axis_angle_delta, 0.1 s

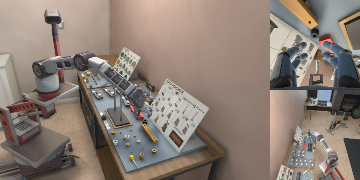R 1025 119 105, -5 61 -79, -97 -20 -9, 46, tips 18 -31 147, 18 31 147, -18 31 147, -18 -31 146. Base. Camera 1455 -861 798, -41 80 -44, 88 47 4

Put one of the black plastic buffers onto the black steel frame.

position: 0.4 -0.1 -0.4; rotation: 0.18 0.48 -0.86 9.7; gripper: 4.6; thumb: 0.0 0.0 0.0; index: 0.0 0.0 0.0; middle: 0.0 0.0 0.0; ring: 0.0 0.0 0.0
base: 0.0 0.0 0.0
